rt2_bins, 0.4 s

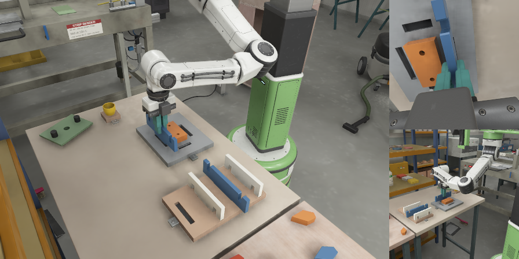R 535 301 71, 0 0 -100, 96 29 0, 11. Base. Camera 690 1096 681, -26 -75 -61, -95 32 1

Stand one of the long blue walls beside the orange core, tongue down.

0 128 128 117 128 128 128 239 128 128 128
